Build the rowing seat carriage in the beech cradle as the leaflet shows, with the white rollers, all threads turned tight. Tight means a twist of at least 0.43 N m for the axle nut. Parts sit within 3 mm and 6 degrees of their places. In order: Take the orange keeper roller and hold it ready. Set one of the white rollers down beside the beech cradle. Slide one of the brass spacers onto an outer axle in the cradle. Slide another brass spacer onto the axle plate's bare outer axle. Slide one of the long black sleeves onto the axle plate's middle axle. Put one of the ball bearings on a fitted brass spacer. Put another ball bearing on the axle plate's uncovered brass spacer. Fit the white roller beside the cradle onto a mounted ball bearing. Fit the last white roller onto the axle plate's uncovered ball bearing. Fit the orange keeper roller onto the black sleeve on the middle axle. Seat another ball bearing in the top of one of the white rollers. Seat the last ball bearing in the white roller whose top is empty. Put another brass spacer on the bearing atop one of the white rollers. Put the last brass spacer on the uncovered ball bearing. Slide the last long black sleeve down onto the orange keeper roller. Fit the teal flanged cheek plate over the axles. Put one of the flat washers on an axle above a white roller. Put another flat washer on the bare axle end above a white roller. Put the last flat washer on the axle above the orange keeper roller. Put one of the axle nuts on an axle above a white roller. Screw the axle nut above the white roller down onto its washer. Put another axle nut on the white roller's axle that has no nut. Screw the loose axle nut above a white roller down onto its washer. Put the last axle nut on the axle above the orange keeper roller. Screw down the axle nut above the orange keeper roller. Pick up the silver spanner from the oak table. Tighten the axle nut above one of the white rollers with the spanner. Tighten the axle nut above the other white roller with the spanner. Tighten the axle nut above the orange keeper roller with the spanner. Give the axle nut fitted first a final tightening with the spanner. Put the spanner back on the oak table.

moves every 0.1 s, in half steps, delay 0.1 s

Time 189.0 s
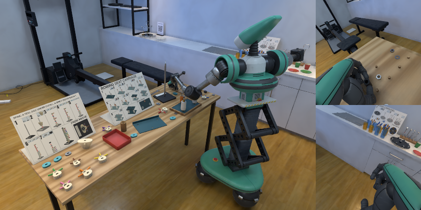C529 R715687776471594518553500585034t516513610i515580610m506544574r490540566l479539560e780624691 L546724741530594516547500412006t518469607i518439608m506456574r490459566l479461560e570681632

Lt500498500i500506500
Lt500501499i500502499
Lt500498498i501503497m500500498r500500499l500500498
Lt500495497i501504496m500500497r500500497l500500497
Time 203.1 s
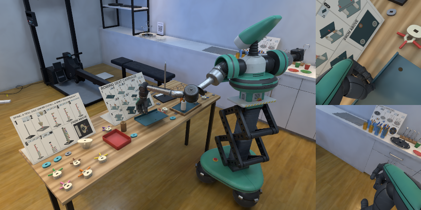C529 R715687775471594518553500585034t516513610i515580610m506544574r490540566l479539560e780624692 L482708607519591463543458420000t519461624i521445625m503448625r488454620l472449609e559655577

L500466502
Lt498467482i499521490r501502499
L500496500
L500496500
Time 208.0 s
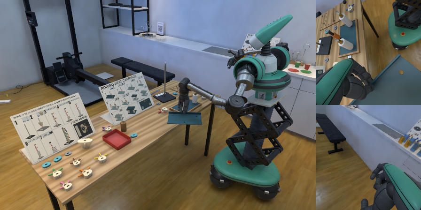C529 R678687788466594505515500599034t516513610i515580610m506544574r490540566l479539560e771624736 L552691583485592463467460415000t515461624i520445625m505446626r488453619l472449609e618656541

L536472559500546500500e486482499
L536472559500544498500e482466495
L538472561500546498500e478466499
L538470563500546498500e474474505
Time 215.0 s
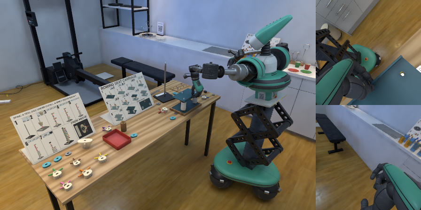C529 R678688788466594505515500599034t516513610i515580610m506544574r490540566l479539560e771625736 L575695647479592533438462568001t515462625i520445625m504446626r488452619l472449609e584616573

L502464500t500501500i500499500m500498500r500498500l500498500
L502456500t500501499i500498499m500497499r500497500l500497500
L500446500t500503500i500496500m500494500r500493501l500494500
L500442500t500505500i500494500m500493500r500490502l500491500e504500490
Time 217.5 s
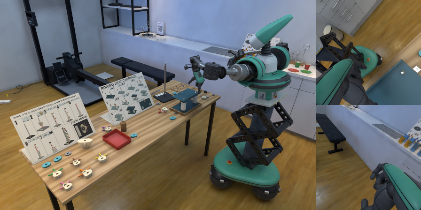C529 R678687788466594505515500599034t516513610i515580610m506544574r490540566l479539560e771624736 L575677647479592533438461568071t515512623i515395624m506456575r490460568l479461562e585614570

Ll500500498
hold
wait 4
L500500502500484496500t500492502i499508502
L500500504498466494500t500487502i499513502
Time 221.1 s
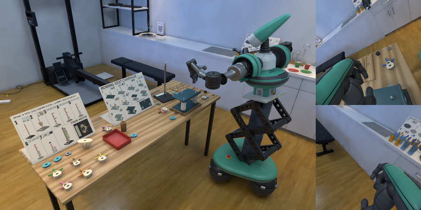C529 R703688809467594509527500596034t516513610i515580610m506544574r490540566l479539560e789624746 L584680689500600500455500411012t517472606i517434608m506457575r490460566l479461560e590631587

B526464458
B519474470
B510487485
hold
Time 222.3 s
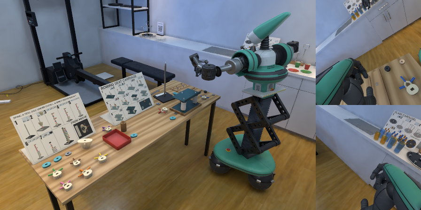C529 R722687821468594512535500593034t516513610i515580610m506544574r490540566l479539560e802624751 L593679712500600500447500415012t517472606i517434608m506457575r490460566l479461560e590632610

Le502530504
Le502530506
Le504542506
Le508556506
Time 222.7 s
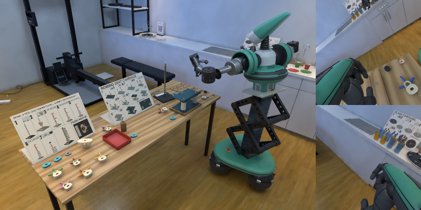C529 R722688821468594512535500593034t516513610i515580610m506544574r490540566l479539560e802624751 L593679712500600500448500415012t517472606i517434608m506457575r490460566l479461560e591639611

Le510564512
Le515570517
L502500500e517574525
Le519570527
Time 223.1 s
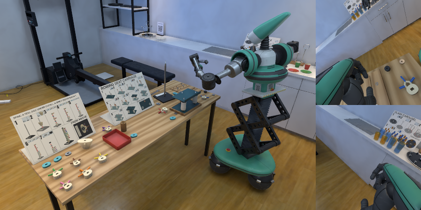C529 R722687821468594512536500593034t516513610i515580610m506544574r490540566l479539560e802624751 L593679712500600500448500415012t517472606i517434608m506457575r490460566l479461560e594653614

hold
hold
hold
L498522510
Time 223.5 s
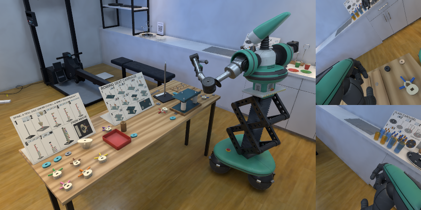C529 R722687821468594512536500593034t516513610i515580610m506544574r490540566l479539560e802624751 L593679712500600500448500415012t517472606i517434608m506457575r490460566l479461560e595659616

L499548522500496500500
L497578534500494500500e509530518
L496594542500492500500
L496606548500492500500
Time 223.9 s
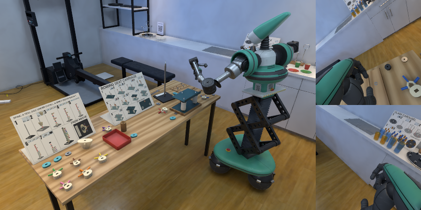C529 R722688821468594512536500593034t516513610i515580610m506544574r490540566l479539560e802624751 L593694718500600499451500413012t517472606i517434608m506457575r490460566l479461560e596664620

L496608550502492500500
L496608548502492502500
L496602542502492502500
L497584530
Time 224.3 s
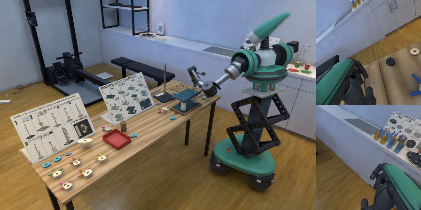C529 R722687821468594512536500593034t516513610i515580610m506544574r490540566l479539560e802624751 L591715728500600499456500410012t517472606i517434608m506457575r490460566l479461560e600673628

L499562516
L500532506
hold
L500500500
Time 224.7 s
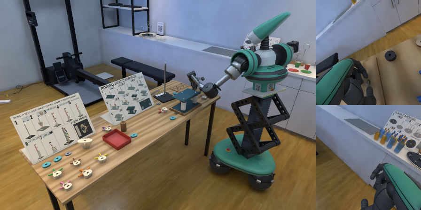C529 R722687821468594512535500593034t516513610i515580610m506544574r490540566l479539560e802624751 L591724730500600500456500410012t517472606i517434608m506457575r490460566l479461560e602676630

hold
hold
L498504506500498500500
L496506512
L495508516
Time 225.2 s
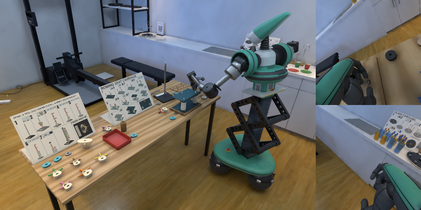C529 R722687821468594512536500593034t516513610i515580610m506544574r490540566l479539560e802624751 L591725731500600500457500410012t517472606i517434608m506457575r490460566l479461560e602676631

L495510514
L496510510
L498512504
L500508500
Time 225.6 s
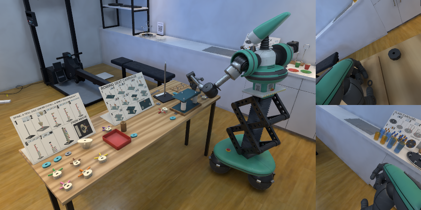C529 R722688821468594512536500593034t516513610i515580610m506544574r490540566l479539560e802624751 L590727733500600500457500410012t517472606i517434608m506457575r490460566l479461560e603677634

L502506500
hold
Lt501498501i500503500
L500502498t501496500i501505500
Lt501496500
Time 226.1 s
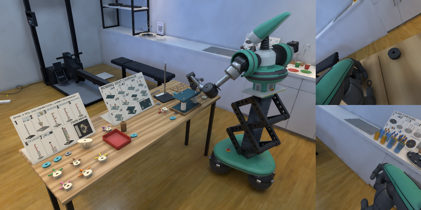C529 R722687821468594512536500593034t516513610i515580610m506544574r490540566l479539560e802624751 L590727734500600500457500410010t517472606i518435607m506457575r490460566l479461560e603677634

Lt500496500i500504501
Li500504500
Lt500498500i500504500
Lt500498500i501505500
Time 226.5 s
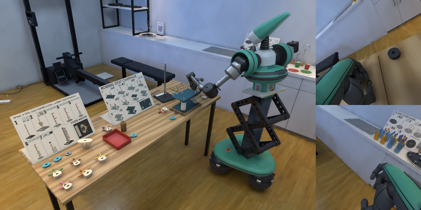C529 R722687821468594512536500593034t516513610i515580610m506544574r490540566l479539560e802624751 L590727733500600500457500410004t518467606i518440608m506457575r490460566l479461560e603677634

Lt500501500i500500501
Lt500499499i500502499m500500498r500500499l500500499
Lt500497498i500503498m500500497r500500497l501500497
Lt501496498i501504498m500500497
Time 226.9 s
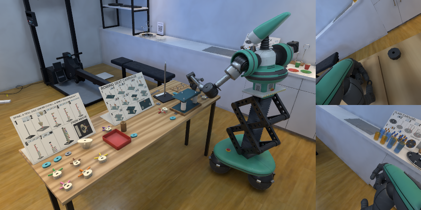C529 R722688821468594512536500593034t516513610i515580610m506544574r490540566l479539560e802624751 L590727733500600500457500410003t517467606i518442607m506457574r490460566l478461559e603677634

Lm500500497r500500497
Lt500496498m500500497r500500497l500500498
Lm500500497r500500497l500500498
Lm500500497r500500497l500500498
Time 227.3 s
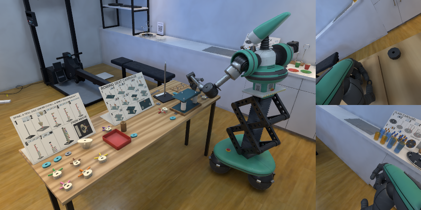C529 R722687821468594512535500593034t516513610i515580610m506544574r490540566l479539560e802624751 L590727733500600500457500410003t518467606i519442607m506457570r490460562l479461556e603677634

L500500500i500505498m500500497r500500497l500499498
L500492500t501494497i501506497m500500497l500499498
L500480498m500500497r500499498l500499498
L498462494500496500500i501507497m500500497r500499498l500499498
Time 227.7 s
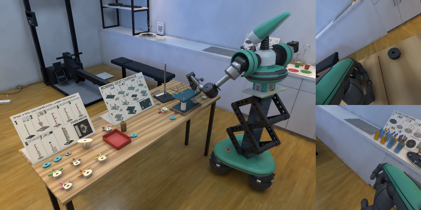C529 R722688821468594512535500593034t516513610i515580610m506544574r490540566l479539560e802624751 L590727733500600500457500410003t518467607i519442608m506457566r490460559l479460553e603677633

L496450486500492500500t500496498i500505498m500499498
L487438464500480500500r499499499
L478432441498470500500t500495498m500499499
L471424421498460500500t500496498m500499500r500498499
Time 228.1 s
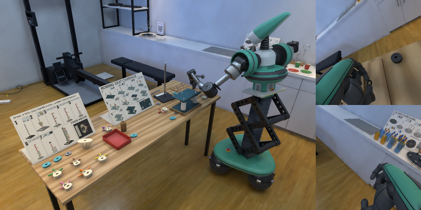C529 R722688821468594512535500593034t516513610i515580610m506544574r490540566l479539560e802624751 L589718730500600500463500407003t518467607i518442608m506456564r490459557l478459552e601674628

L469420409500454500500e508450402
L465420403500458500500t500495497i501506497e529468407
L460428397498464498500t500494497i501507497m500500499e545492422
L456438394498474498500r499499499
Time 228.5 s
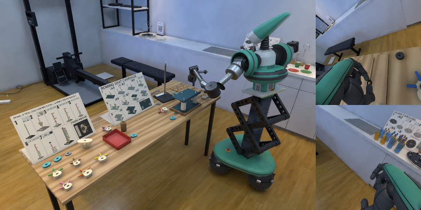C529 R722687821468594512535500593034t516513610i515580610m506544574r490540566l479539560e802624751 L582700710499600501495501400003t517467607i518442608m506455564r490457556l478459552e605665605

L454448388498484500500l500499499
L450458384
L446466382496504498500
L446478382498514498500
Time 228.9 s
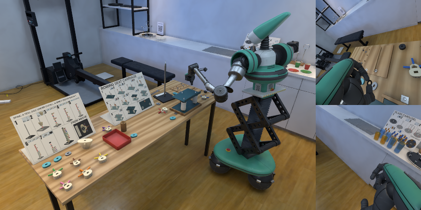C529 R722687821468594512535500594034t516513610i515580610m506544574r490540566l479539560e802624751 L572689687499600501505501400003t517467607i518442609m506455562r490457556l478458551e616668597

L446488380498522498500
L446502378498530498500
L444512380498536500500
L446522384498542500500
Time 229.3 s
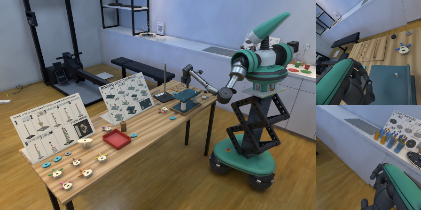C529 R722687821468594512535500593034t516513610i515580610m506544574r490540566l479539560e802624751 L563687666500600500491500400003t517467607i518442609m506455562r490457556l478458551e619668594

L450526392498544498500
L461524411500538498500e474466495
L472520435500530500500e478458489
L485512463e488468488
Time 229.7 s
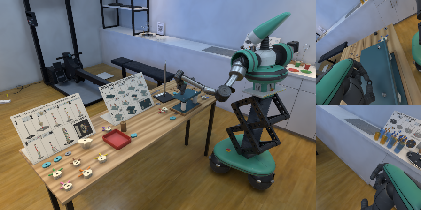C529 R722687821468594512535500593034t516513610i515580610m506544574r490540566l479539560e802624751 L553692645500600500464500407003t517467607i518442609m506455562r490457556l478458551e615663594

L496502486498506500500t500496498i501505497
L500500498t500498499i501504498m500500501r500501501l501501501
L500500500m500501503r500501502l501501502
L502502498r500501503
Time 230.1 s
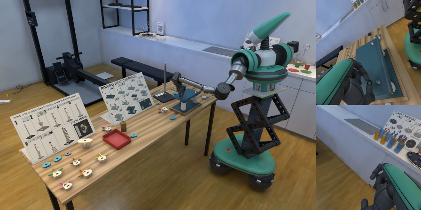C529 R722687821468594512536500593034t516513610i515580610m506544574r490540566l479539560e802624751 L551693640500600500457500410003t517467607i518442608m506455563r490457556l478458551e613658592

L512504494m500501503l501501502
L522508487
L520512489
L512516494
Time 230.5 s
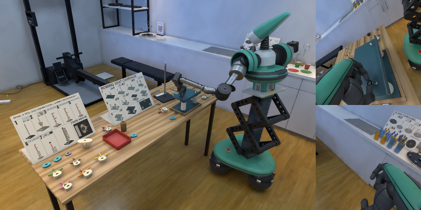C529 R722687821468594512535500593034t516513610i515580610m506544574r490540566l479539560e802624751 L553694638500600499457499410003t517467607i519442608m506456566r490458559l479459553e616660591

L504516500
L500516500
L500514500
L500512500i500503498
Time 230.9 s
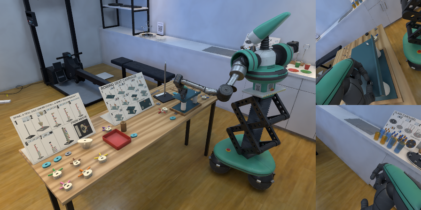C529 R722687821468594512536500593034t516513610i515580610m506544574r490540566l479539560e802624751 L554698638500600499457499410003t517467607i519442608m506456566r490458559l479460553e617661591

L500508500t500499500i500501500
Lt500501500i500499500
Lt500502500i500498500
Lt500503500i500497500
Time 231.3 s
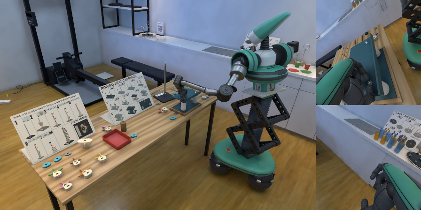C529 R722687821468594512536500593034t516513610i515580610m506544574r490540566l479539560e802624751 L554699638500600499457499410003t517468607i518442608m506456566r490458559l479460553e617661591

Lt500503500i500496500
Lt500506500i499492500m500500501r500500501l500500501
Lt500506501i499492500m500500504r500502503l500501502
Lt500503500i499493500m500500506r500501505l501502503
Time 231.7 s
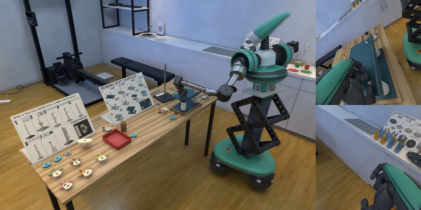C529 R722687821468594512536500593034t516513610i515580610m506544574r490540566l479539560e802624751 L554699638500600499457499410011t517473607i518436608m506456567r490458559l478460554e617661591

Li499496500r500501505l501502503
Lt500497499i499499500m500500504r500500505l500500504
Li500502500r500500502
Lt500495498i501505499m500500499r500500499l500499500
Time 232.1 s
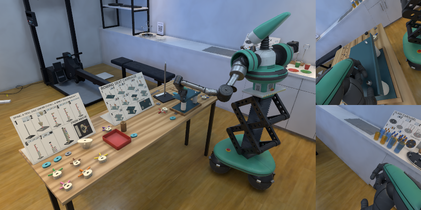C529 R722687821468594512535500593034t516513610i515580610m506544574r490540566l479539560e802624751 L554699638500600499457499410014t517473607i517432607m506457573r490460565l479461558e617661591

Lt500495498i501507498m500500497r500500497l501499497
Lt500495498r500500497
Li500504499m500500497r500500497
Lt500504502i499496502m500500502r500500502l500501503
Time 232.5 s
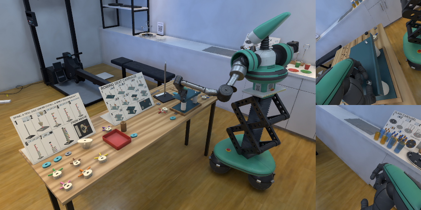C529 R722687821468594512535500593034t516513610i515580610m506544574r490540566l479539560e802624751 L554699638500600499457499410006t517468605i518438606m506457571r490459563l479460556e617661591

L500496500t500505502r500500502l500501503
L500480500m500500502
L500466500m500500502r500500502l500500501
L500472500e496504506
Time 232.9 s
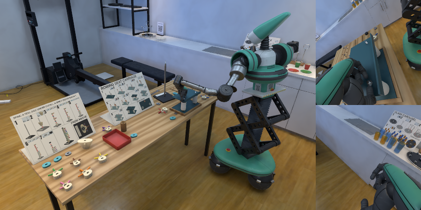C529 R722687821468594512535500593034t516513610i515580610m506544574r490540566l479539560e802624751 L554697638500600499457499410011t517471606i517434608m506457572r490460564l479461559e617661591

Le499518514
Le501528520
L500486508500498500500t500501500e495526522
L499456520500496500500e487512520
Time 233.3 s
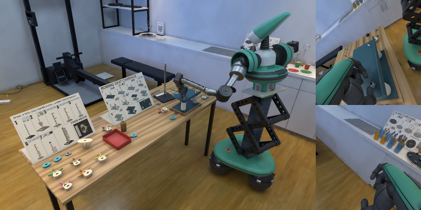C529 R722688821468594512536500593034t516513610i515580610m506544574r490540566l479539560e802624751 L554694638500600499457500410011t517472606i517434608m506457574r490460566l478461559e617665594

L496440548500488500500
L493444584500478500500
L492456610500470500500
L492460622500468500500
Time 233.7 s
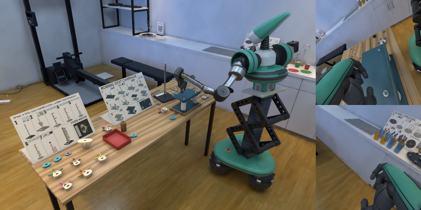C529 R722687821468594512536500593034t516513610i515580610m506544574r490540566l479539560e802624751 L553683651500600499467499405012t518473606i517434608m506457574r490460566l478461559e611665599

L494460624500468500500
L498460624502468500500
L522466611502472500500e472478513
L559476592502482502500
